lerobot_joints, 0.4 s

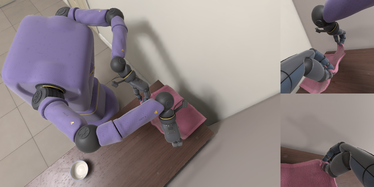R joints 132 40 -114 75 66 -99 112, 692 -428 115, 13 -12 -99, 13 -98 13, 0, tips 16 34 104, 26 50 106, 7 50 106. L joints 119 -11 -91 80 52 -58 99, 560 -246 118, 8 -48 -87, -95 24 -22, 0, tips 15 -31 106, 26 -47 108, 7 -47 108. Torso joints 138. Camera 564 -497 776, -2 40 -92, 100 -3 -4
{"right_j1.pos": 131.8, "right_j2.pos": 40.2, "right_j3.pos": -114.0, "right_j4.pos": 75.2, "right_j5.pos": 65.9, "right_j6.pos": -99.3, "right_j7.pos": 112.2, "right_grip.pos": 0, "right_thumb_x.pos": 15.9, "right_thumb_y.pos": 34.3, "right_thumb_z.pos": 103.9, "right_index_x.pos": 26.3, "right_index_y.pos": 50.2, "right_index_z.pos": 105.5, "right_middle_x.pos": 7.2, "right_middle_y.pos": 50.2, "right_middle_z.pos": 105.5, "left_j1.pos": 119.2, "left_j2.pos": -11.0, "left_j3.pos": -91.1, "left_j4.pos": 80.1, "left_j5.pos": 52.4, "left_j6.pos": -57.6, "left_j7.pos": 98.6, "left_grip.pos": 0, "left_thumb_x.pos": 14.6, "left_thumb_y.pos": -31.3, "left_thumb_z.pos": 106.4, "left_index_x.pos": 26.3, "left_index_y.pos": -46.5, "left_index_z.pos": 107.6, "left_middle_x.pos": 7.2, "left_middle_y.pos": -46.5, "left_middle_z.pos": 107.6, "t1.pos": 138.4}

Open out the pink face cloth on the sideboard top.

{"right_j1.pos": 128.3, "right_j2.pos": 44.1, "right_j3.pos": -114.0, "right_j4.pos": 75.7, "right_j5.pos": 69.8, "right_j6.pos": -106.7, "right_j7.pos": 123.3, "right_grip.pos": 0, "right_thumb_x.pos": 17.8, "right_thumb_y.pos": 41.8, "right_thumb_z.pos": 101.1, "right_index_x.pos": 26.3, "right_index_y.pos": 43.7, "right_index_z.pos": 102.6, "right_middle_x.pos": 7.2, "right_middle_y.pos": 48.4, "right_middle_z.pos": 105.3, "left_j1.pos": 113.8, "left_j2.pos": -14.3, "left_j3.pos": -91.7, "left_j4.pos": 82.1, "left_j5.pos": 48.1, "left_j6.pos": -55.8, "left_j7.pos": 105.1, "left_grip.pos": 0, "left_thumb_x.pos": 18.1, "left_thumb_y.pos": -48.1, "left_thumb_z.pos": 100.7, "left_index_x.pos": 26.3, "left_index_y.pos": -35.7, "left_index_z.pos": 101.8, "left_middle_x.pos": 7.2, "left_middle_y.pos": -40.1, "left_middle_z.pos": 104.8, "t1.pos": 137.8}
